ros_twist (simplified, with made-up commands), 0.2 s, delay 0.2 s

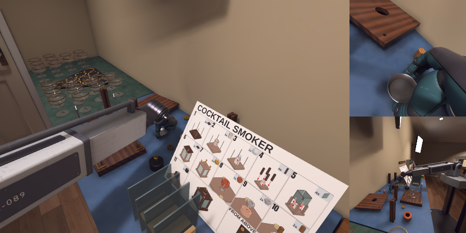R 800 141 877, -3 21 -98, 99 17 0, 49, tips 15 13 122, 23 79 123, 7 75 123, -8 29 65, -18 31 56. Base. Camera 267 -362 1457, 65 52 -56, 61 -79 -2

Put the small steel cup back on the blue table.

twist: {linear: {x: 0.000, y: 0.000, z: 0.000}, angular: {x: 0.00, y: 0.00, z: 0.00}}
gripper: {position: 0.068}
thumb: {thumb_x: 0.000, thumb_y: -0.034, thumb_z: -0.005}
index: {index_x: -0.002, index_y: 0.028, index_z: -0.001}
middle: {middle_x: 0.000, middle_y: 0.069, middle_z: 0.000}
ring: {ring_x: -0.001, ring_y: 0.000, ring_z: 0.019}
little: {little_x: -0.004, little_y: 0.000, little_z: 0.037}
cmd_vel: {linear: {x: 0.000, y: 0.000}, angular: {z: 0.00}}
